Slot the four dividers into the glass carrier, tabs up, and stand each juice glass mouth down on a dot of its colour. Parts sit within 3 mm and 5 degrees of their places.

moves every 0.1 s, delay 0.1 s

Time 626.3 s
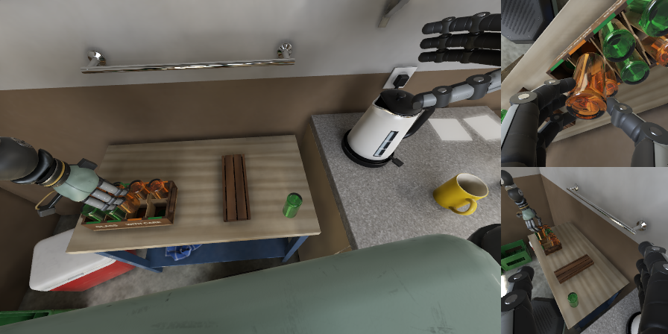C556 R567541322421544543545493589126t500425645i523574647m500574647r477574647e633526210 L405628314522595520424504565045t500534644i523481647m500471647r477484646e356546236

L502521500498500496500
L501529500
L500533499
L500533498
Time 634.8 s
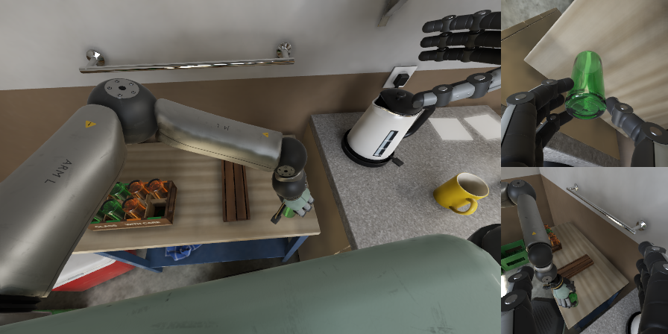C556 R567541321421544543545493589126t500425645i523574647m500574647r477574647e632526209 L536651319524594523423504564051t500535645i523478647m500467647r477479647e451555311

Lt500482495i500507498m500509498r500509497
Lt500477493i500511497m500512497r500511496
Lt500479494
Lt500479494i500512496m500513497r500511496
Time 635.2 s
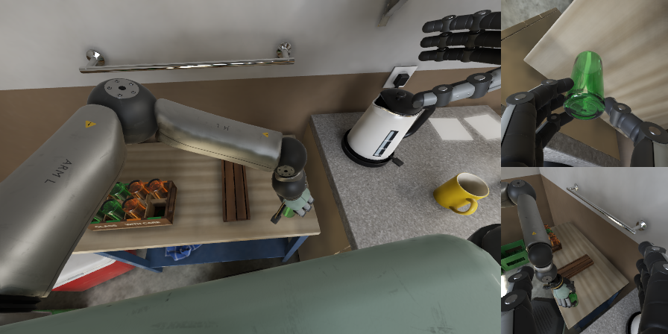C556 R567541321421544543545493589126t500425645i523574647m500574647r477574647e632526209 L536651319524594523423504564045t500532644i523478646m500469646r477481646e451555311

L498497499r500511497
L492486498
L482475498
L467472498t500482495i500510497m500511498r500509497
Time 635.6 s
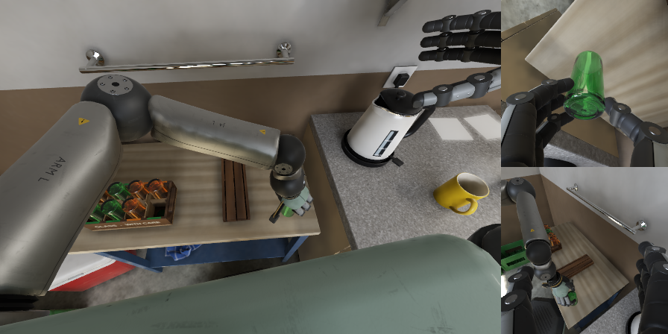C556 R566541321421544543545493589126t500425645i523574647m500574647r477574647e632526209 L532646319524594523423504564045t500532644i523479646m500469646r477481646e447551312

L454475498t500480495i500511497m500512498r500510497e457479500
L447479498i500512497e448480496
Re500499501 L446482497e447484493
L447484497t500479494m500512497e448487489
